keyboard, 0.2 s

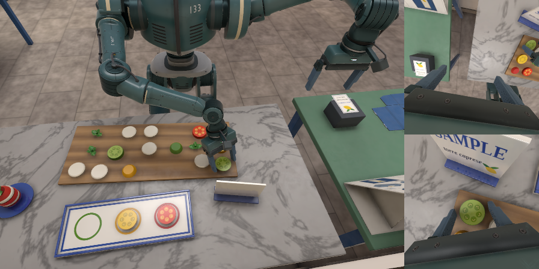R 96 686 364, 23 91 -35, -85 1 -53, 73. L 391 436 497, 0 100 0, -100 0 -6, 110. Base. Camera 1585, 2 82 58, 100 -3 0

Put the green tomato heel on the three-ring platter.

R> a1
